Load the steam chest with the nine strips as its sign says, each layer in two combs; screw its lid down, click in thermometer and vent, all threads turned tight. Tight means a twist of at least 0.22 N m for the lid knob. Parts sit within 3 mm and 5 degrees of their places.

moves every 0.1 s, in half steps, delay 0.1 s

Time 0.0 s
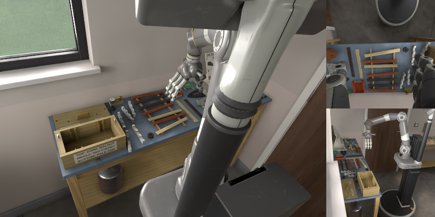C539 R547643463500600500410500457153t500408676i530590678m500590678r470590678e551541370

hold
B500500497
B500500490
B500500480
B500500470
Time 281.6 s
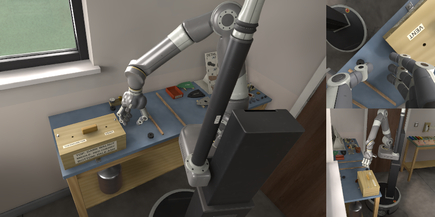C539 R486678442496600501403496525036t500469676i530529678m500529678r470529678e562543427

R581536524501464497500
R570554521499468498500e512504527
R557566517499474498500
R533566511500486500500
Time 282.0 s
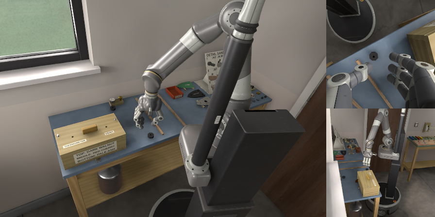C539 R504686447496600500400496498036t500469676i530529678m500529678r470529678e568542428

R511552503500496500500
R502528499
R500508500
hold
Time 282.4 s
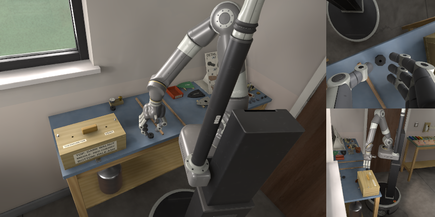C539 R508698448497600499400496491036t500469676i530529678m500529678r470529678e563546436

hold
hold
hold
R500502500500490500500t500496500i500504500m500504500r500504500
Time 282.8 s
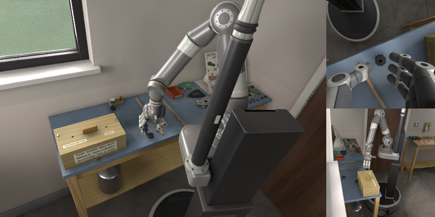C539 R508698448497600499400496492036t500469676i530529678m500529678r470529678e563546436

R500504500500480500500
R500504500500474500500
R501506502500470500500
R501506502500466500500
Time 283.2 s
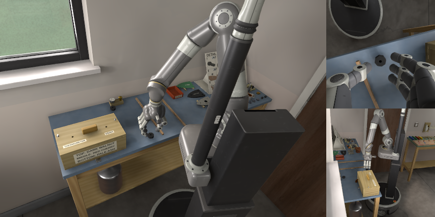C539 R508699448497600499403497476043t500466676i530532678m500532678r470532678e563546437

R498506501500464500500
R498506501500466500500
R500508500500466500500
R500508500500466500500
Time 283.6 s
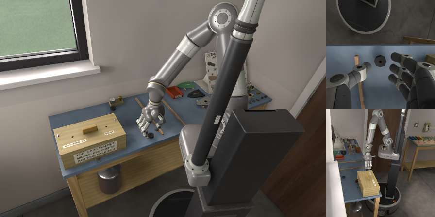C539 R508700448497600498413497451044t500466676i530532678m500533678r470532678e563548441

R500508500500466500500
R500508500500466500500
R500512500500468500500
R500518500501476502500
